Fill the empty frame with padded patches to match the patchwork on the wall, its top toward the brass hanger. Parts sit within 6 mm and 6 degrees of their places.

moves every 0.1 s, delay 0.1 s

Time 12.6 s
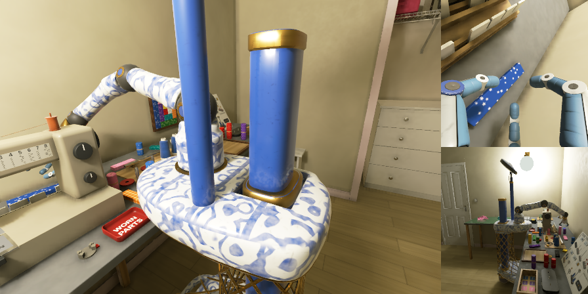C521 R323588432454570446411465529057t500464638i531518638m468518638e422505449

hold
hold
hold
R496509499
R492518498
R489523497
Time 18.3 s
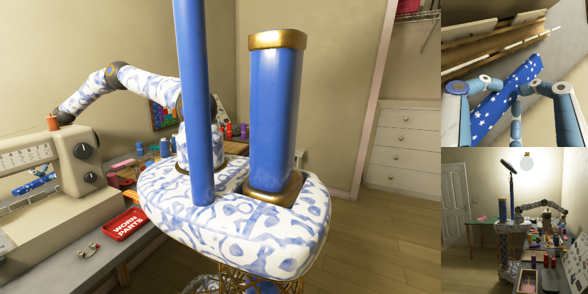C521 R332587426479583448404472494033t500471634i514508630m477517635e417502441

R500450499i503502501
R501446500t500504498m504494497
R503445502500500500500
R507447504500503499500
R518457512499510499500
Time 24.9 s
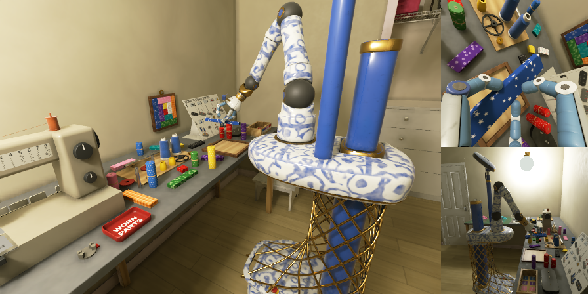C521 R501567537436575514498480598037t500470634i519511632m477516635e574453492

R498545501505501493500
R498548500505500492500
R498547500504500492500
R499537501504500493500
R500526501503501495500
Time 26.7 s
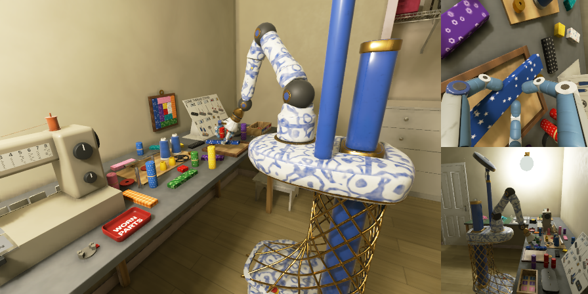C521 R500595537448583521494472596037t500470634i519511632m477516635e553467506

R499505494503505499500
R499507492504507497500
R499507491505508497500
R500508491505508497500e463503479
R499508492505508497500e461505476
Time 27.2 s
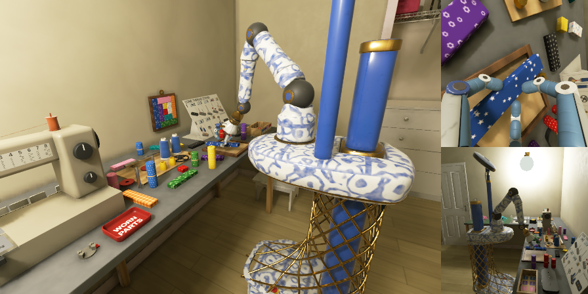C521 R500598534453583529502468595037t500470634i519511632m477516635e542467501

R499508494504507497500e468507480
R500508497e480508490
R501507499e488507497
R500506500e492505499
R498503500e493504498
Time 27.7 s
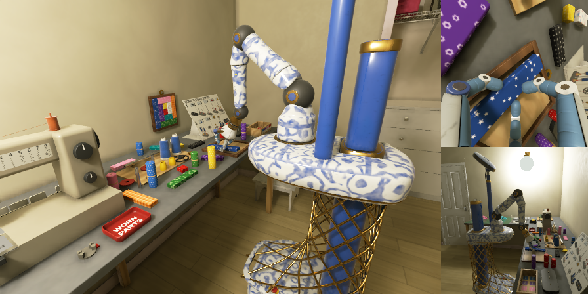C521 R500603532459583538509463592037t500470634i519511632m477516635e528470494

R495501503e493502496
R495500504500500501500e495503498
R497501502499500503500e498503502
R500502501497500505500e503504508
R501502501494500507500
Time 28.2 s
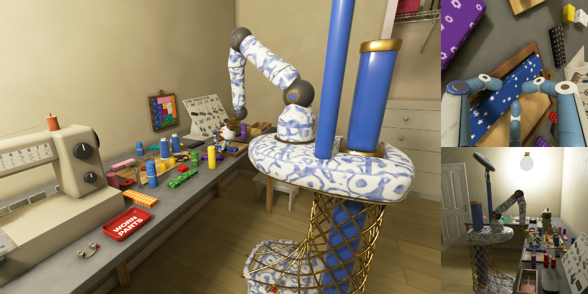C521 R498604533457582537510463592037t500470634i519511632m477516635e525472493

R501502501494500507500
R502501502495500506500
R500501500
R498501496
R497500495
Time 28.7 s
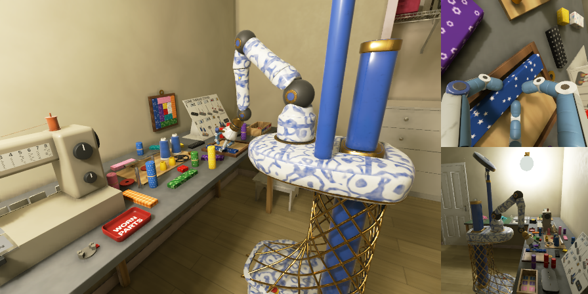C521 R499605533449580531513472595037t500470634i519511632m477516635e531474500

R498500497
hold
hold
Rt500503499m503496498
R500499500t500501499m501499499
R500498500t500499500m499500500
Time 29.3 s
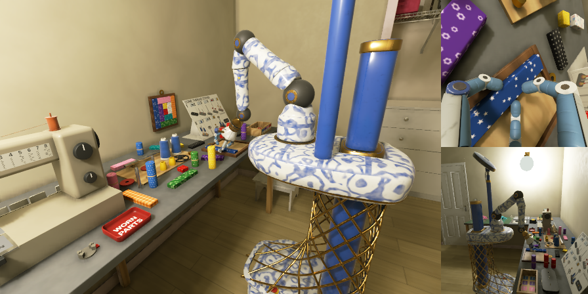C521 R498605532449580531513472595037t500470634i519511632m477516635e530474499

R500498500t500498500i501501500m499501500
R500497500t500497500i502501500m498501500
R500496500t500497500i503502500m497502500
R500494500t500496502i509505501m495502500
R501492500t500496504i510505504m494502502
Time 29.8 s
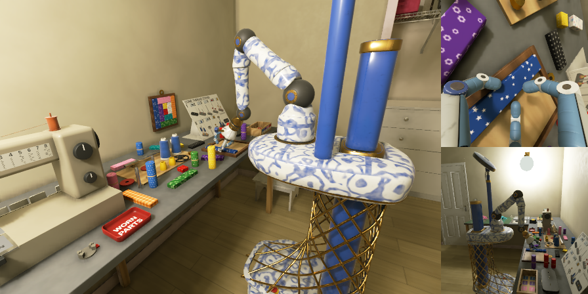C521 R498603532449580531513472595043t500467634i521512632m474517635e530473499

R503487499t500498502m496500502
R506483497m498500501
R510481494t500501499m499499500
R512482493
R508489495
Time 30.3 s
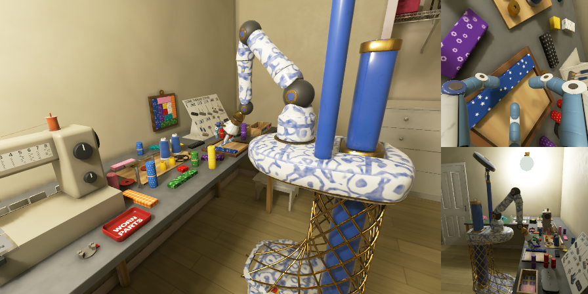C521 R501595530449580531513472595054t500465637i530517636m470518637e535466495

R502496498
hold
hold
R501487501t500499501i502501501m499501501
R500472500
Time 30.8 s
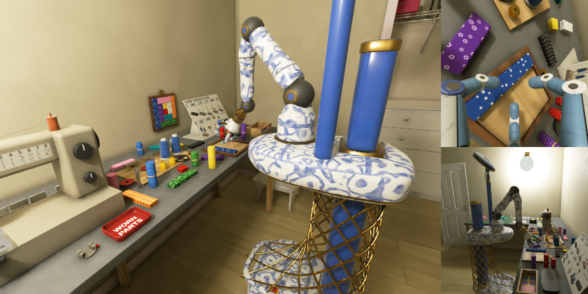C521 R502593529449580530513472595054t500465636i530517636m469518637e537463493

R498460495499498500500
R494455490499494501500
R489463479500486501500t500499501
R482475468501479500500
R477488461501475501500e510494492
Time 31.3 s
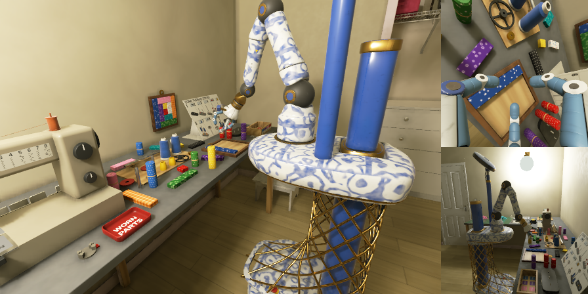C521 R499573523445580523500472596057t500464638i531518637m468518637e552450480

R476498457500473501500e502500501
R475502456500472501500
R475503456500472502500
R475502456499472502500
R476502457499473501500
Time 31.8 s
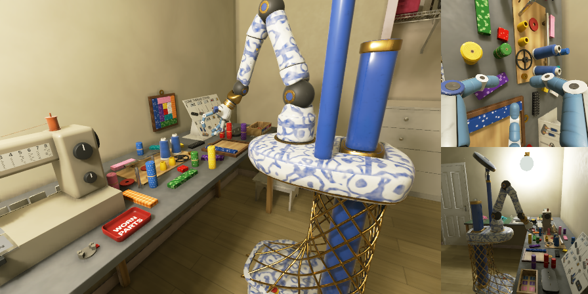C521 R486572500439579496455470584057t500463638i532518637m468518637e552449478

R477502460499475501500
R477502461499475501500
R477502461499475502500
R476502459499475502500
R476501458500474501500
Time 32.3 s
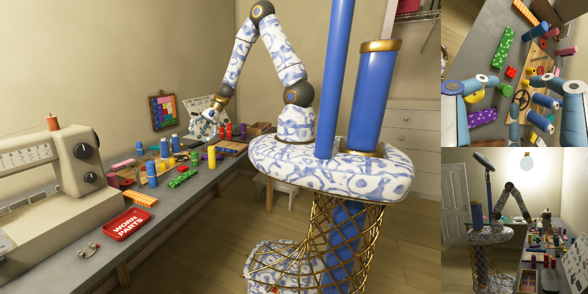C521 R473573477446577467422469555057t500463638i532518637m468518637e544453480

R476503459500474501500
R477514461499476501500
R479526466499479501500
R486537478499486501500
R493543489500493501500
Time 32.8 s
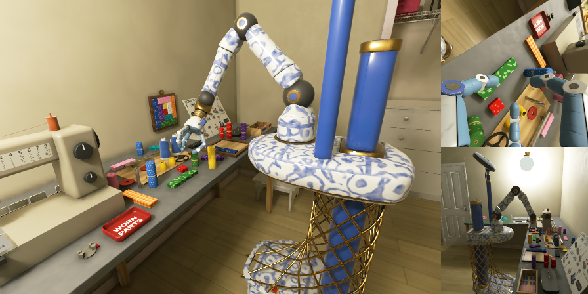C521 R461581457464577447407468517057t500463638i532518637m469518637e529462482

R498538496
R500529499500500500500
R501515500
hold
hold
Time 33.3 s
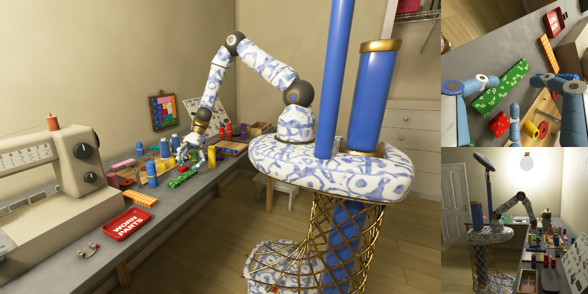C521 R460596455466576445406468514057t500463638i532518637m468518637e519476490

hold
R496506495
R493512489500499500500
R492516486501499500500
R493517488
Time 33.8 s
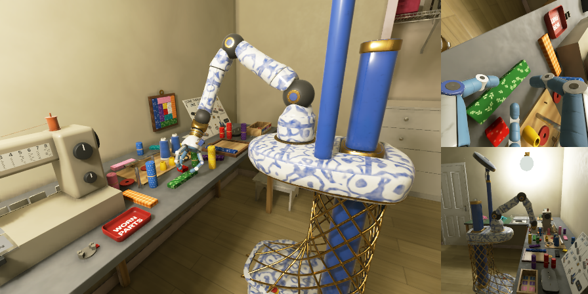C521 R458600452466576445406468513057t500463638i532518637m468518637e517478490

R495516492
R498513496
R499507498
hold
hold
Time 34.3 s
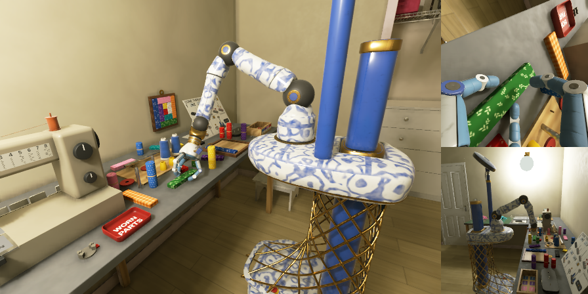C521 R456606449466577445406468513057t500463638i532518637m468518637e513485491

hold
Rt500505495i495498495m505497495
Rt500506494
Ri496498496
Ri497498499m503498499
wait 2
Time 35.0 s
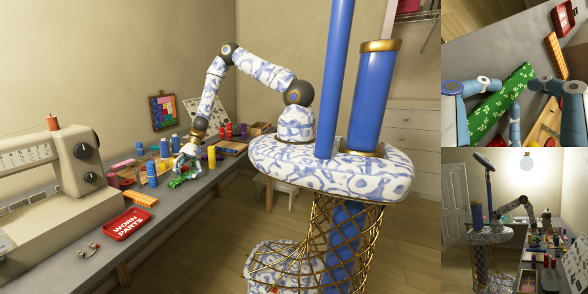C521 R456606449466577446406468513046t500469632i527516633m473516633e513485491

Rt500500501
Rt500504500i492495496m508495496
Rt500510496i485491491m515491491
Rt500511495i485491491m517490490
R500492500t500510495i492495496m512490493
